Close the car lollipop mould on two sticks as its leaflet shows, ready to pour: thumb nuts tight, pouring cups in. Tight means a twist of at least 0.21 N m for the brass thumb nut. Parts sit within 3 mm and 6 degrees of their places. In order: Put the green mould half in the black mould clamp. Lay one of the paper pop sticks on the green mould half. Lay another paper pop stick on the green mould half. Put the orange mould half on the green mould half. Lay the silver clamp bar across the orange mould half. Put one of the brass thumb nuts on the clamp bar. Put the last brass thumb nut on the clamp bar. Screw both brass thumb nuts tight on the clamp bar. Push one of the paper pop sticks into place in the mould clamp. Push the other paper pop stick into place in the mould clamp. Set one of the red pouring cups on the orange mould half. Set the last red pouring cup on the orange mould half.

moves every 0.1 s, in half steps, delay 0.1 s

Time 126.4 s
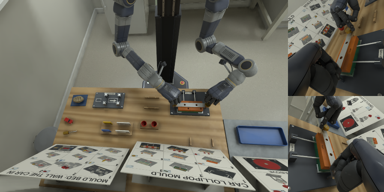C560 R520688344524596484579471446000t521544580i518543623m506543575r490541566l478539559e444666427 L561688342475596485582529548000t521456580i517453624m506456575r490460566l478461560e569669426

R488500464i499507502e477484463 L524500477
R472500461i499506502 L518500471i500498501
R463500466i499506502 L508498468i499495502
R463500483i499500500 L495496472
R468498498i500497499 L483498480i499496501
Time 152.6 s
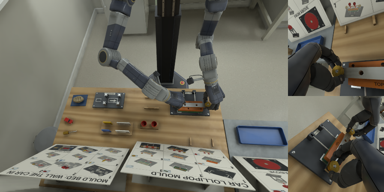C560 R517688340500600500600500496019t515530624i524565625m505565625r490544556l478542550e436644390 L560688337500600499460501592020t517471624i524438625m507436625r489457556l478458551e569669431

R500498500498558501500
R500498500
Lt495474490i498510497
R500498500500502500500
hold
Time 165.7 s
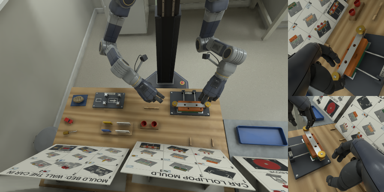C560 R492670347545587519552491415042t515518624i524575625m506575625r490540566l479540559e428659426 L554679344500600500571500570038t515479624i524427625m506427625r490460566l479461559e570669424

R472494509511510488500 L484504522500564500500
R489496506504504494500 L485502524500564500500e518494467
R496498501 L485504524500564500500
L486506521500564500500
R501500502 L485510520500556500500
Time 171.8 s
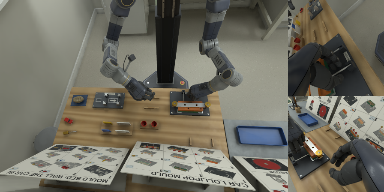C560 R487668348554582521546493411011t515535623i523561625m506561624r490540565l479539559e428660429 L548696354500600500600500492016t515469624i523438625m507438625r490460566l478460559e572668420

R520504504495490504500t500498501 L506436500503494501500
R540508506489478510500 L517420501506486504500l501500500
R566514510480462517500e485482454 L542432501513470513500
R586518512475452521500e488474437 L565454500519452519500e525496498
R597520512472448524500e498472423 L576470500520444523500e528498510
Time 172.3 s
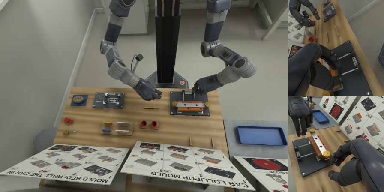C560 R499672350538590522569489428016t515531625i524562625m506563625r490540566l478539559e426657419 L556678354491599507599508515016t515469624i523438625m507438625r490460566l479461560e576667415

R600522516470444525500e510470415 L578478502521442525500e519500513
R598522516470444523500e521468411 L577482502523442524500e512500511
R596522517471446522500e534464411 L575482503522444522500e511500507
R594522516471448522500 L575482503521444520500
R585524516475450521500 L575482503521442520500
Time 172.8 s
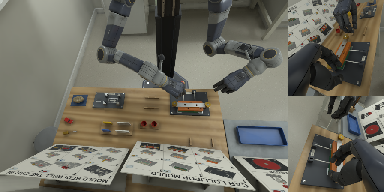C560 R525678353507599508597495476016t515531625i524562625m506563625r490540566l478539560e434647395 L576673354462592514572519567016t515469624i523438625m507438625r490460566l479461560e580667418

R554530512483468512500 L575482505522442522500
R523530505491488505500 L571482506520446521500
R503520503 L556484505516456516500
R497506503499500498500 L537488505512468511500
L518494505506482506500
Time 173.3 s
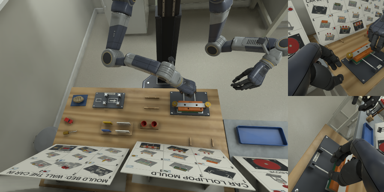C560 R533684354500600500600500491016t515531625i524562625m506563625r490540566l478539560e440646390 L593668355442581506531515594016t515469624i523438625m507438625r490460566l479461560e581667418

L505498503
R499498503500500500500
hold
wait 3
L496498501
hold
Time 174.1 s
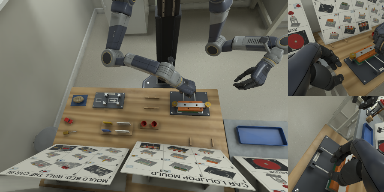C560 R533684354500600500600500492016t515531625i524562625m506563625r490540566l478539560e440646390 L594668355441581506529515595016t515469624i523438625m507438625r490460566l479461560e581667418

hold
hold
R498512501
R498524501
R497534503
R497536503
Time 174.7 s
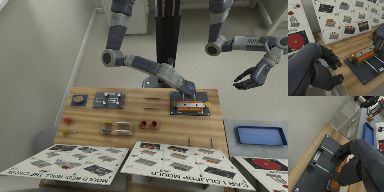C560 R533688354500600500600500492016t515531625i524562625m506563625r490540566l478539560e440647391 L594668355441581506529515595016t515469624i523438625m507438625r490460566l479461560e581667418

R498534501e500506506
R499530503
R499522503
R499514503
R499506503
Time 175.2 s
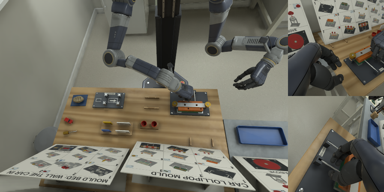C560 R533696354500600500600500491016t515531625i524562625m506563625r490540566l478539560e440649393 L594668355441581506529514595016t515469624i523438625m507438625r490460566l479461560e581667418

hold
hold
Rt500505500i500497500m500496500
Rt500506500i500496500m500495500
Rt500506500i500496500m500495500
Rt500505500i500496500m500495500
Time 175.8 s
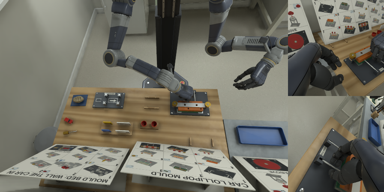C560 R533697354500600500600500492008t515536625i524559625m506559625r490540566l478539560e440649393 L594668355441581506529515595016t515469624i523438625m507438625r490460566l479461560e581667418

Rt500505500i500496500m500495500
Rt500505500i500495500m500495500
Rt500501499i500495500m500499499
Rt500503499i500499500m500498499
Rt501508497i499498499m499496498r500500499l500500499
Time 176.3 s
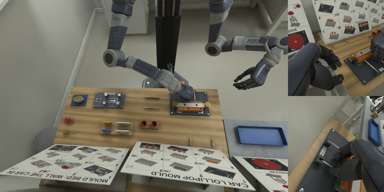C560 R533697354500600500600500492000t515539625i524555626m507555626r490540566l478539560e440649393 L594668355441581506529515595016t515469624i523438625m507438625r490460566l479461560e581667418

Rt501510497i499498498r500500497l501500497
Ri499497498
R499500504m500496498r500500497l501501497
R500500506m500495498r500500497l500500498
R500500506l500500498
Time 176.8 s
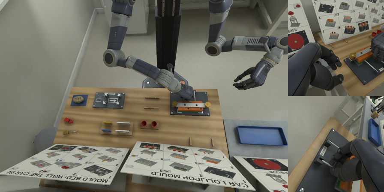C560 R533697354500600500600500492000t515541624i524555625m506555626r490540562l479540556e440649394 L594668355441581506529515595016t515469624i523438625m507438625r490460566l479461560e581667418

R498500507r500500497l500500498
R499500509
R499500509
R499500509r500501498l500501499
R499500509
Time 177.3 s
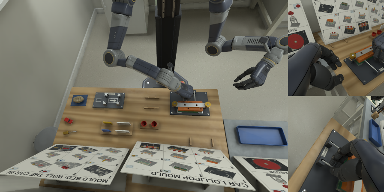C560 R533697356500600500600500492000t515541624i524555625m506554626r490540559l479540554e440650394 L594668355441581506529515595016t515469624i523438625m507438625r490460566l479461560e581667418

hold
Rr500501499l500501499
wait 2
Rt500504499i500498500m500498499
Rt499500500i500499500m500499500
Rt500499500i500501500m500502500
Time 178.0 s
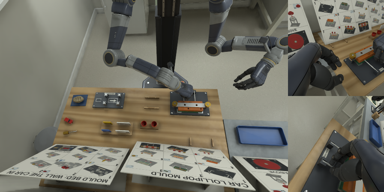C560 R533697356500600500600500492000t515540625i524555625m506555626r490542557l478542552e440650395 L594668355441581506529515595016t515469624i523438625m507438625r490460566l479461560e581667418

Rt500497500i500503500m500503500
Rt500496500i500505500m500504500
Rt500492500i500507500m500507500r500500502l500499502
Ri500504500m500505500r500499504l501498503
Rr500499503l500499502
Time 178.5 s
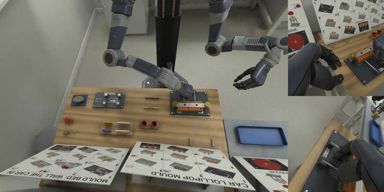C560 R533697356500600500600500492010t514535625i524560625m506560626r490542558l478541552e440650395 L594668355441581506529515595016t515469624i523438625m507438625r490460566l479461560e581667418

Rr500498504l501498503
Rr500498503l501498503
Rr500499503
Rm500500499r500500502l500500502
R499488503
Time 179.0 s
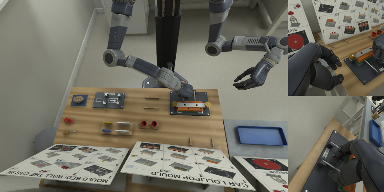C560 R533697356500600500600500492016t514531625i524562625m506563626r490539563l479538557e440650395 L594668355441581506529515595016t515469624i523438625m507438625r490460566l479461560e581667418

R499468503t501500500r500501501
R495446497499504498500r500501501l500501501
R487424494501510497500r500501501
R470428485504526492500e472492505
R449458473506546485500e461516542
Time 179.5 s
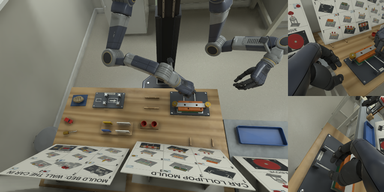C560 R531684355502600501599498485016t515531625i524562625m506563625r491540566l479539559e436648394 L594668355441581506529515595016t515469624i523438625m507438625r490460566l479461560e581667418

R434486465508560480500e465536573 L497498503
R429496462510564480500
R431498462508564480500
R431500462508562480500
R432502461508562480500
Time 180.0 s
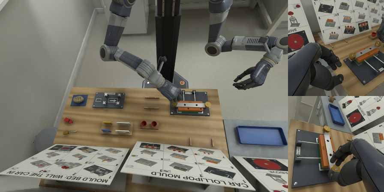C560 R515680346519598502577486438016t515531625i524562625m506563625r491540566l479539559e431656411 L593668355441581506529515595016t515469624i523438625m507438625r490460566l479461560e581667418

R433502463508564480500
R431500464508564480500
R431500464508564480500
R433500463508564480500
R434502465509562482500
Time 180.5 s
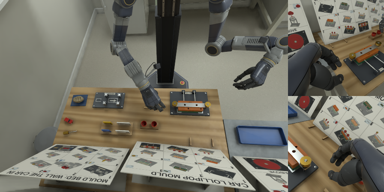C560 R496680333539592491518483403016t515531625i524562625m506563625r491540566l479539559e443666431 L593668355441581506529515595016t515469624i523438625m507438625r490460566l479461560e581667418

R434502465509562482500
R434500465508564480500e511502501
R434500465508564480500
R436500464508564480500
R448508471508552485500
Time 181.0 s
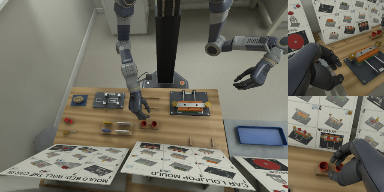C560 R477680322545585473457494410016t515531625i524562625m506563625r491540566l479539559e446667431 L593668355441581506529515595016t515469624i523438625m507438625r490460566l479461560e581667418

R470520485503530491500
R488522496501514496500
R496512501
hold
hold
